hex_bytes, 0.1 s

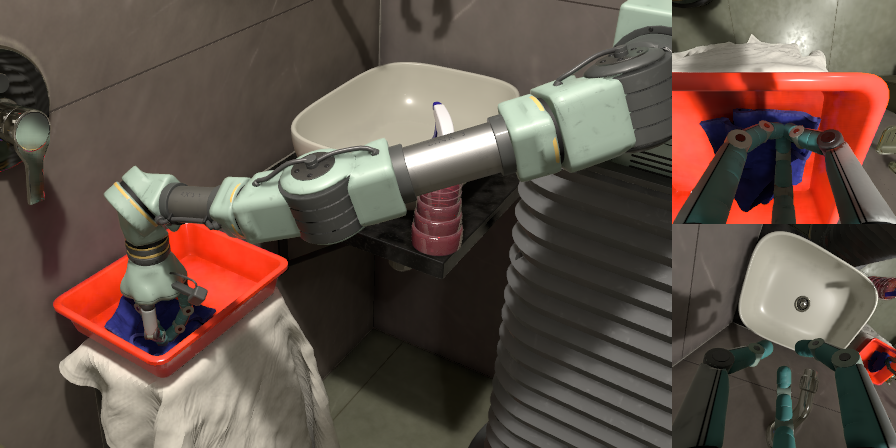R 156 315 1467, 0 100 0, -61 0 -79, 30, tips 0 -23 147, 20 12 147, -20 12 147. L -267 764 883, 0 100 0, -10 0 -100, 0, tips 0 6 145, 6 -3 145, -5 -4 146. Camera 1482, 0 54 84, 100 1 0

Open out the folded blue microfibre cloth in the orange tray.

800800800800800800C938008008008008008008008008007FD7F77FC800800800C6D80083480A83A7E180B7BE7DC80B
